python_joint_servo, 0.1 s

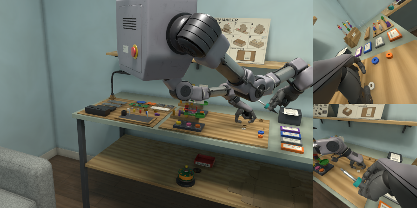R joints 51 -9 54 35 -95 -24, 615 -40 985, -44 27 -86, 65 75 -10, 11, tips 14 32 125, 22 60 125, 5 57 125, -12 43 56, -28 40 51. L joints 31 -8 60 10 -53 -26, 656 150 829, 7 -2 -100, -90 42 -7, 20, tips 16 -22 109, 23 -71 110, 5 -44 75, -11 -40 66, -27 -37 60. Torso joints 591. Base. Camera -426 -877 1377, 43 85 -30, 89 -45 2
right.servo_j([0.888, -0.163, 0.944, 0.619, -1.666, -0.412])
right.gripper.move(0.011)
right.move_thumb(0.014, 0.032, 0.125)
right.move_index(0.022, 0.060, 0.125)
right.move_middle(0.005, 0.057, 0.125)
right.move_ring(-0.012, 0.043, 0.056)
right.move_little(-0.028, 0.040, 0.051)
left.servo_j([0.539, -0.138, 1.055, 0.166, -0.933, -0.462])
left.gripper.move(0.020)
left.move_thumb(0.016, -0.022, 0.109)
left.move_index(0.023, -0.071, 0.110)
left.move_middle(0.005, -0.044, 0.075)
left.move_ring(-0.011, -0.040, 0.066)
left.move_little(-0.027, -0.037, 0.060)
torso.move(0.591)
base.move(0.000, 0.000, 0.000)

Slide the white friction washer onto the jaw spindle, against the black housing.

right.servo_j([0.889, -0.162, 0.944, 0.620, -1.667, -0.411])
right.gripper.move(0.000)
right.move_thumb(0.017, 0.055, 0.117)
right.move_index(0.021, 0.046, 0.119)
right.move_middle(0.005, 0.049, 0.121)
right.move_ring(-0.012, 0.042, 0.056)
right.move_little(-0.027, 0.040, 0.051)
left.servo_j([0.589, -0.150, 0.931, 0.067, -0.903, -0.320])
left.move_middle(0.005, -0.044, 0.074)
left.move_little(-0.027, -0.038, 0.060)
